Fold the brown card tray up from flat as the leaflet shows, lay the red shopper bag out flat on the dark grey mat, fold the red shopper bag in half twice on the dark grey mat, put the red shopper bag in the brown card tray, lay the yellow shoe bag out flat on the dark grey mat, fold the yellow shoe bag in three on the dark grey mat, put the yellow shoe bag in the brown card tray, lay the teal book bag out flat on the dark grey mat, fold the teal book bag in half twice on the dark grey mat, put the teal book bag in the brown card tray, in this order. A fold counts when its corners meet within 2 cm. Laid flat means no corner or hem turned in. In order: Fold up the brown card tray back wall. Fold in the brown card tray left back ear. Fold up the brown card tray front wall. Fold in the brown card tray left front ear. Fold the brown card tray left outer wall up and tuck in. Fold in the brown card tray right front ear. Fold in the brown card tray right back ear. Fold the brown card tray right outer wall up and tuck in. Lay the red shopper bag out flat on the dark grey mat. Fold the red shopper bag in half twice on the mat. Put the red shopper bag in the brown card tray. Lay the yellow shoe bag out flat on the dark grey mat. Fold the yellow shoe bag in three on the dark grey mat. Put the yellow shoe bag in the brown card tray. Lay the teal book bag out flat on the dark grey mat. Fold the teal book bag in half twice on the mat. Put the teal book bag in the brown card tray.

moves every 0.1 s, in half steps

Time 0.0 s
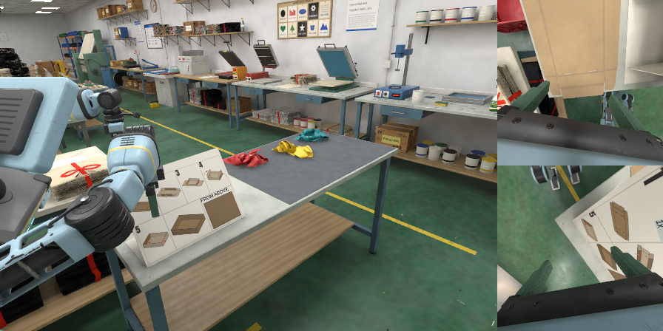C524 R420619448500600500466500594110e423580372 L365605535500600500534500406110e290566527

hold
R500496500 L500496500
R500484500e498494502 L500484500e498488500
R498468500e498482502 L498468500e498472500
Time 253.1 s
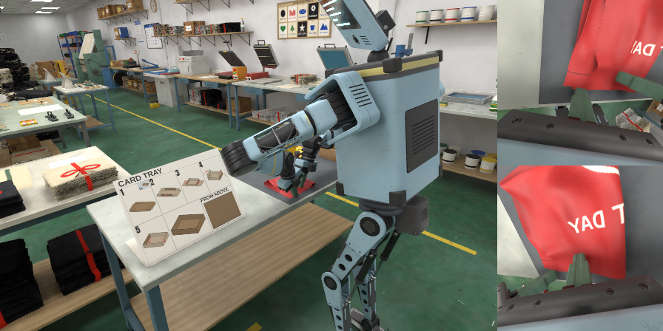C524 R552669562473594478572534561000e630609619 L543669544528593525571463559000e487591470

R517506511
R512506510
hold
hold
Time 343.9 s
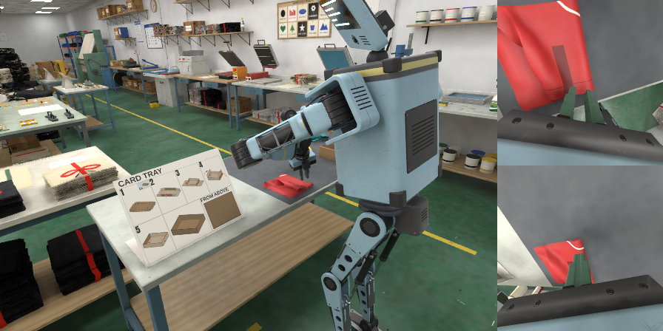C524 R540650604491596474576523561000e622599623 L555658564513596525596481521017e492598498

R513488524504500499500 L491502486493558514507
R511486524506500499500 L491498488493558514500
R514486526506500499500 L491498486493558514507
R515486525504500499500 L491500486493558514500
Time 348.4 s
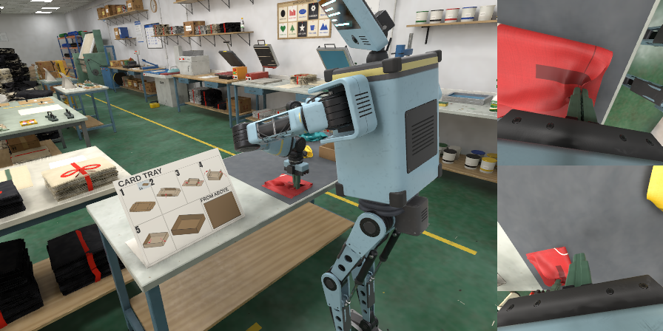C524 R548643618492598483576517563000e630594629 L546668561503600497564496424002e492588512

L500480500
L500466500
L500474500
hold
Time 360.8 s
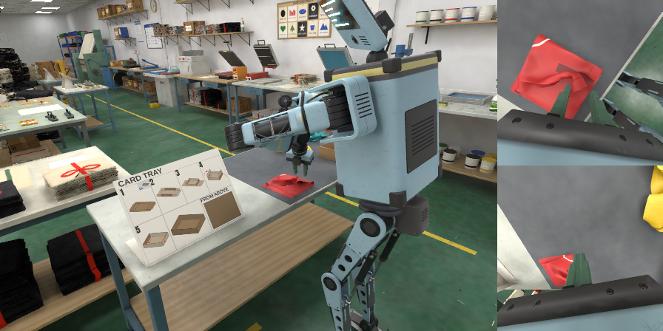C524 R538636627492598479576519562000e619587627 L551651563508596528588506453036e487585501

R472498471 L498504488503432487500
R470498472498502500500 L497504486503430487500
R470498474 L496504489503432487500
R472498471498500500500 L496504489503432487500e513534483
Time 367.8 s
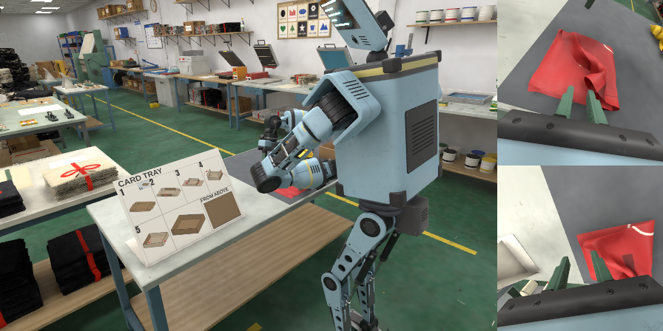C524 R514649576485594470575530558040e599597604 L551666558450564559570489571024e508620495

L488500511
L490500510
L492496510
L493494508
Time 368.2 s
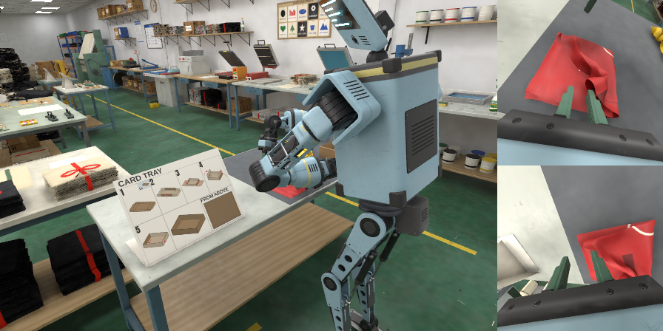C524 R514649576485594470575530558040e599597604 L548665561450564559570489571024e507619495

L495494507
L495494507
L493496508
L493498508
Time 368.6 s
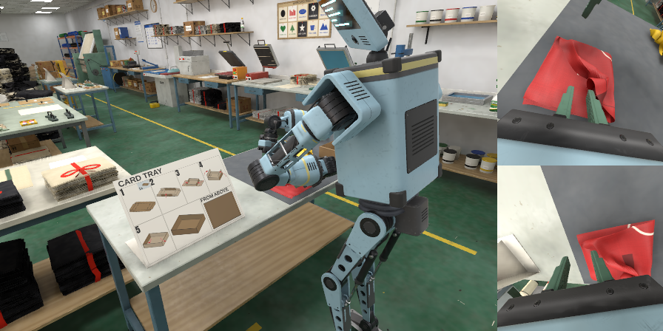C524 R514649576485594470575530558040e599597604 L547664562450564559570489571024e506618495

L493500508
hold
hold
hold
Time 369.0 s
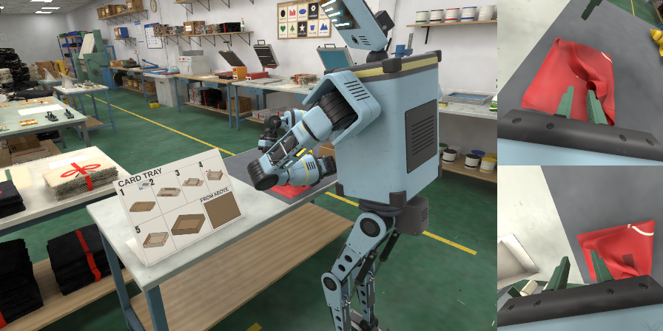C524 R514649576485594470575530558040e599597604 L546664563450564559570489571024e506618495

L498498502492510510500
L498494502485520517500e489482525
L499494504482524520500
L499494504480524523500
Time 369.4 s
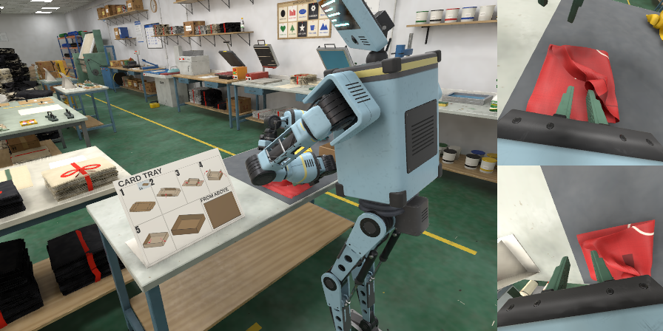C524 R514649576485594470575530558040e599597604 L546663564451564559580506560024e504615499

L498494502482524522500
L500496502482524522500
L501496504482524522500
L501496504482524520500e494476530
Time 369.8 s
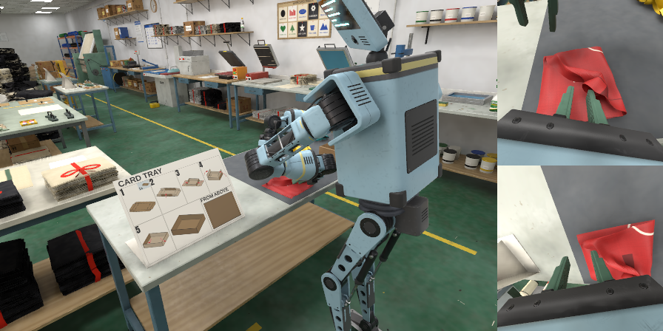C524 R514649576485594470575530558040e599597604 L546662565450564559586528543024e503612504

L501494504482524520500
L501494504480524523500
L501496504480524523500
L501496506482524522500
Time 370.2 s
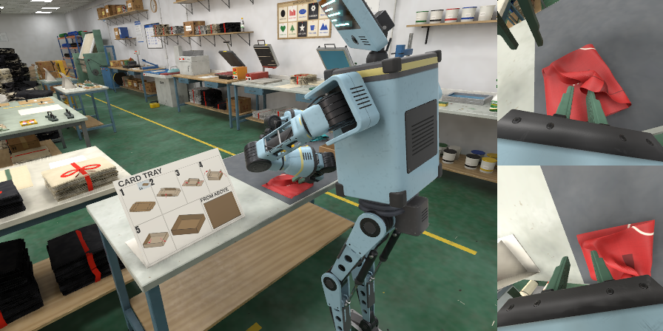C524 R514649576485594470575530558040e599597604 L546661566451564559586547521024e502607510

L501496506482524522500
L503496504482522522500e502478530
L503496504482524522500
L503496505482524520500
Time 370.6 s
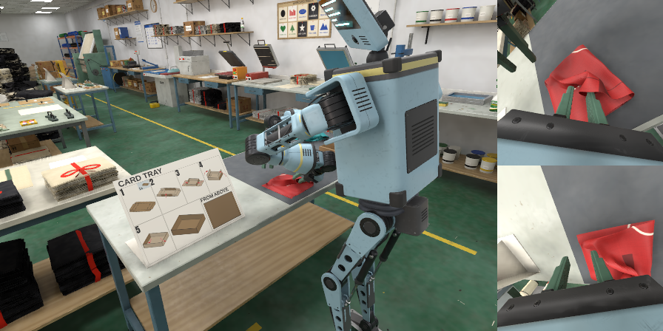C524 R514649576485594470575530558040e599597604 L547660567450564559578562498024e503602517

L503498504482522520500
L503496505482524522500
L503496505482524522500
L505498505482524520500e507474533
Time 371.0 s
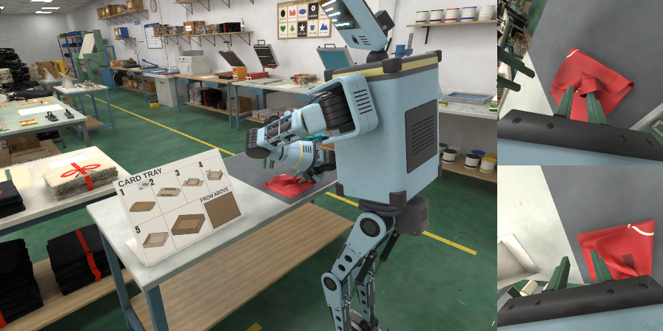C524 R514649576485594470575530558040e599597604 L547659568451564559565572476024e503598522

L505498505482524520500
L505498505482524522500
L505498503482522522500
L505496503482522520500
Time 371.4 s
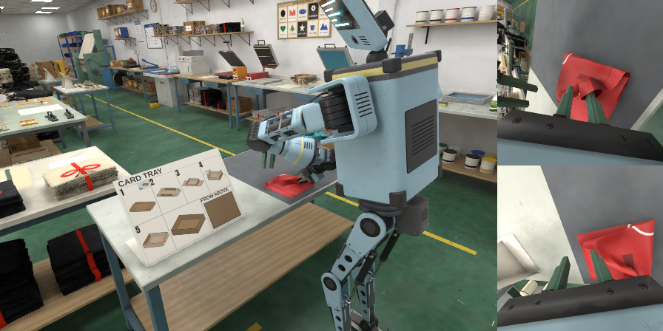C524 R514649576485594470575530558040e599597604 L549658569450564559546577456024e506593529

L502498502488514513500
hold
hold
hold
L500508500503494495500
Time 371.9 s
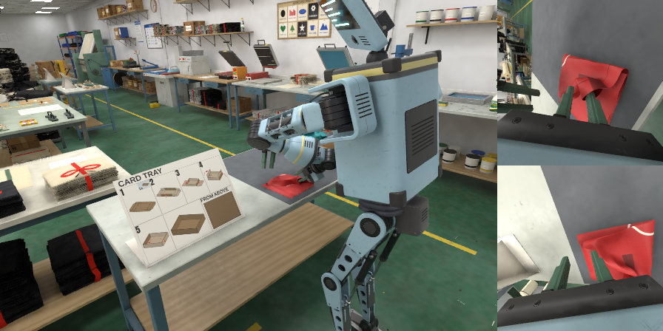C524 R514649576485594470575530558040e599597604 L549658569450564559541577451024e506591530

L498514500508490490500
L498512500511484485500
L498506500515480483500
L497504496516478480500e494516479
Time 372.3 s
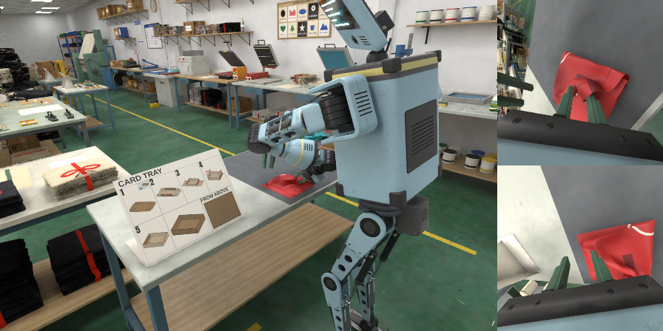C524 R514649576485594470575530558040e599597604 L548661569450564559554576463024e506596527

L495502497518478480500
L497502496518478480500
L497502495518476478500
L497500495518476478500
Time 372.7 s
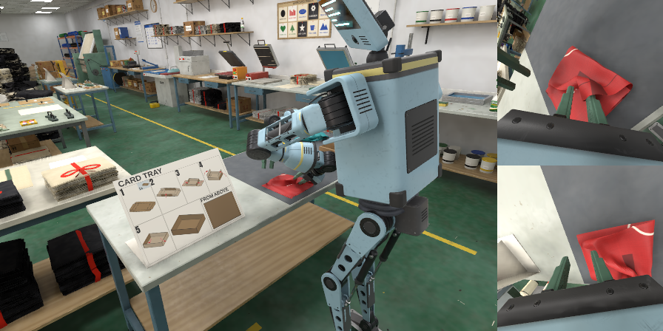C524 R514649576485594470575530558040e599597604 L548661568451564559570569484024e504600521

L497500496518476480500
L499502496518478480500e498516480
L499504496518478480500
L500502498516478480500
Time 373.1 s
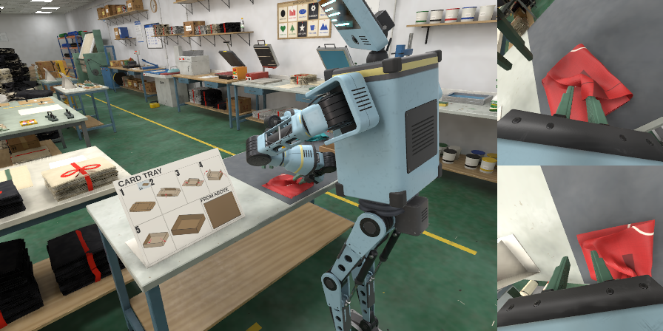C524 R514649576485594470575530558040e599597604 L547661567451564559580559503024e503604516

L499502496516478480500
L499502496516478480500
L499504496516478480500
L499504496516478480500
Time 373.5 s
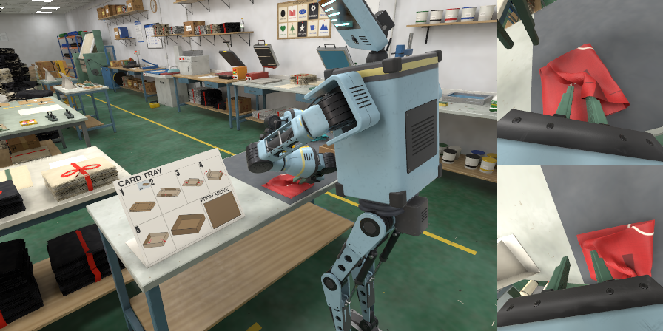C524 R514649576485594470575530558040e599597604 L547662566450564559586543527024e504609510

L499502496516478480500e500514482
L499502496518480480500
L502504498516480480500
L502504498516478480500
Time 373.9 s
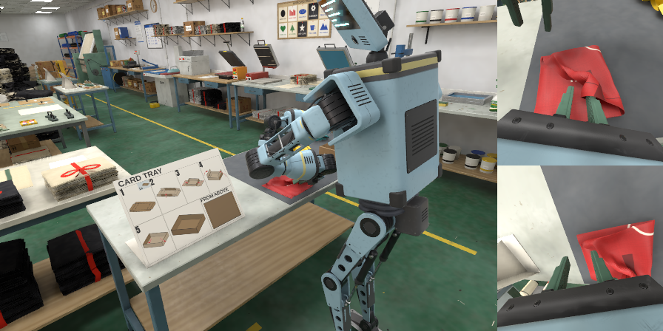C524 R514649576485594470575530558040e599597604 L547663565451564559586527543024e504612505

L502504498516478480500
L502504498517478482500
L502504498516478480500e507512482
L501504496516478480500
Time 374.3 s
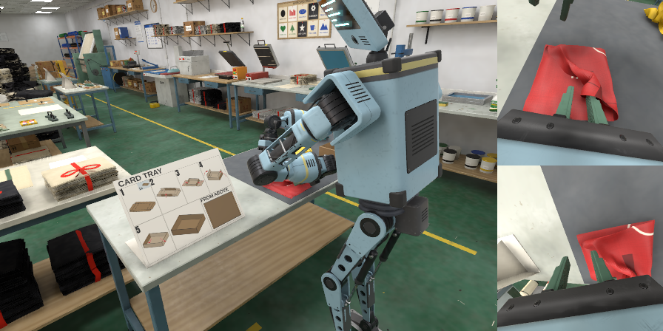C524 R514649576485594470575530558040e599597604 L547664565450564559579505561024e506616501

L502502498516478480500
L504504497517480482500
L502502500517480482500
L502502500515480483500e507512486
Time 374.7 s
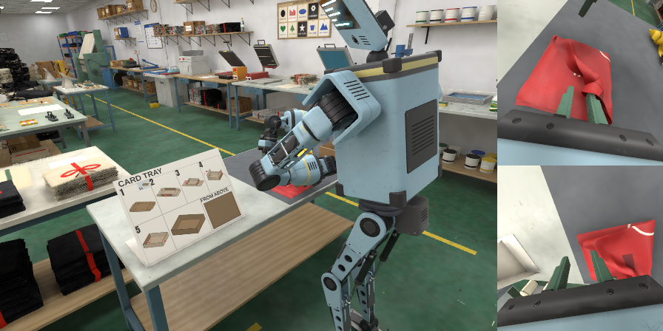C524 R514649576485594470575530558040e599597604 L548664564450564559567486573024e508619496

L504504497515480483500
L504504499515482483500
L502502500515482483500
L502504498517480482500
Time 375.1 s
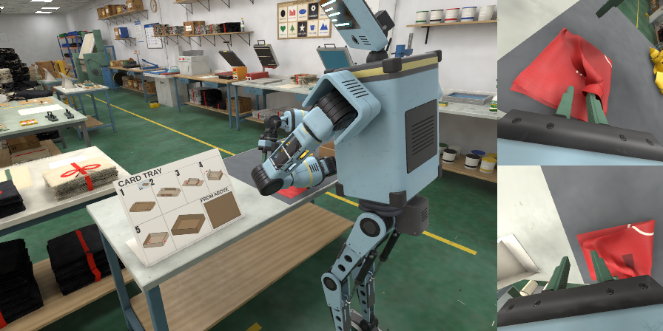C524 R514649576485594470575530558040e599597604 L548665564450564559553469579024e510622492

L504504499515482483500e508510488
L504502499508490490500
hold
L500500500
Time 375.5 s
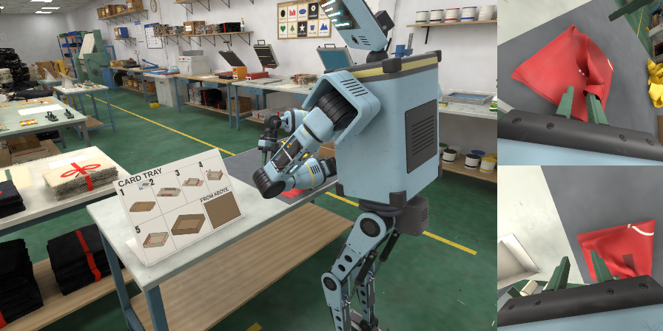C524 R514649576485594470575530558040e599597604 L549666564450564559543459580024e511624491

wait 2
L497500505
L495498507500500498490
L497498507500500498490
L499498504500500500492
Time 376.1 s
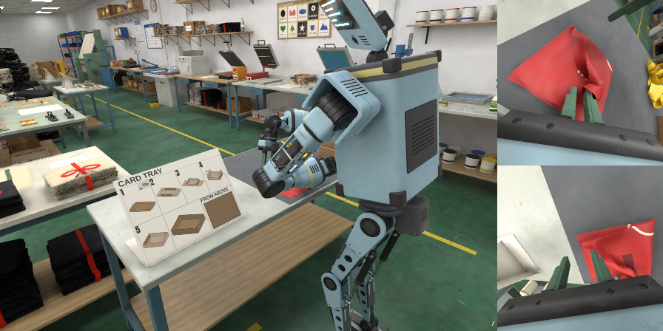C524 R514649576485594470575530558040e599597604 L548665565451564559543459580014e511623491

L501498504
L501498504500500500491
L503498504
L503498504
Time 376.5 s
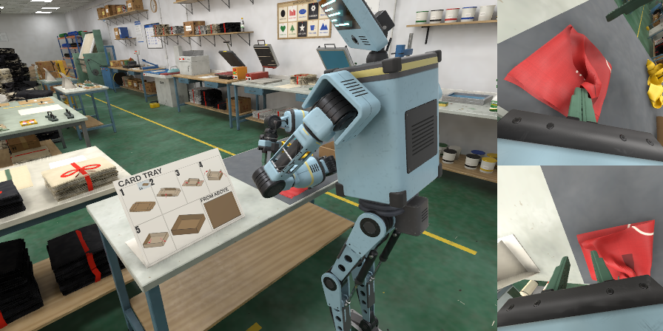C524 R514649576485594470575530558040e599597604 L548665566451564559543459580000e511623492

hold
hold
hold
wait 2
L497498496492508510500
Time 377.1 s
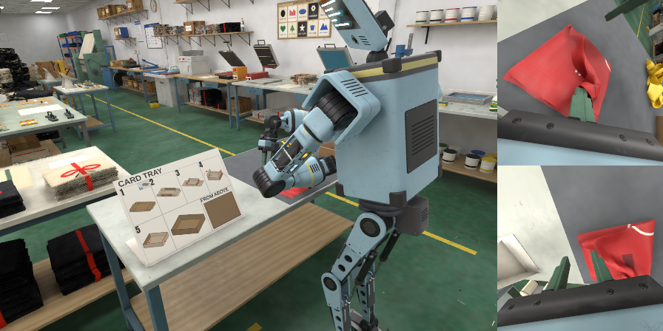C524 R514649576485594470575530558040e599597604 L549665566451564559544460580000e511624492

L494498493484518520500
L494496493480524523500e483482518
L494498491480522523500e484480520
L494496491480522523500
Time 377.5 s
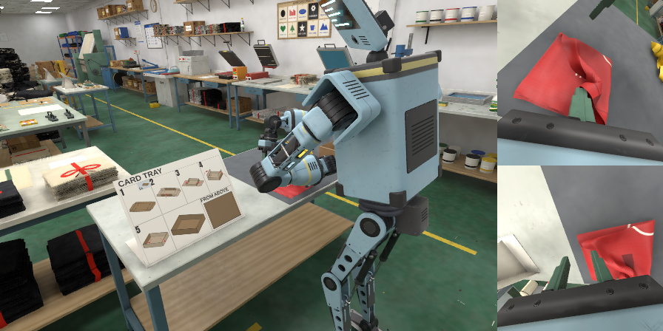C524 R514649576485594470575530558040e599597604 L547664564449564558562481576000e508620495

L496496491480522521500
L494498491480522521500
L494498493480522523500
L494496493480522523500e488482521
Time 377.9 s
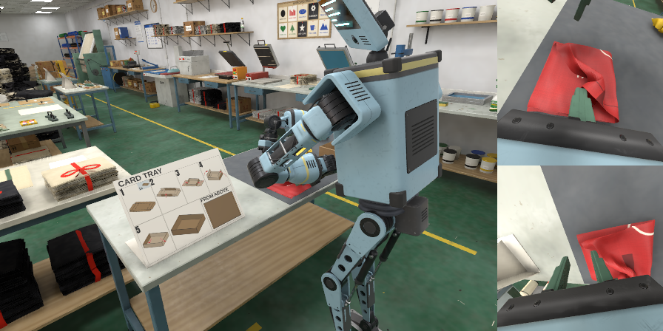C524 R514649576485594470575530558040e599597604 L546663562448564556576504565000e506617498

L494496491480522523500
L494496491480522521500
L496496491480522521500
L494498491480522523500
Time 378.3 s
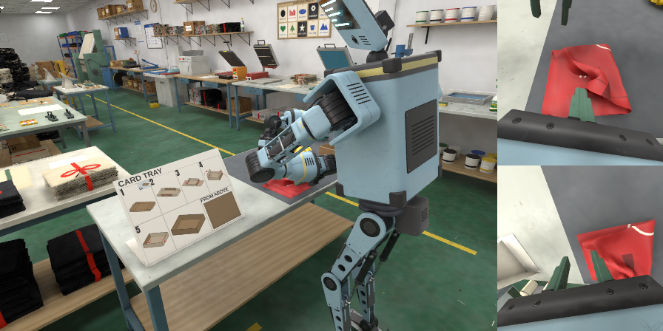C524 R514649576485594470575530558040e599597604 L545662560447564555583526549000e504613502

L494498493482522520500e492482520
L497498496490512512500
L500498500497504505500
L500500500
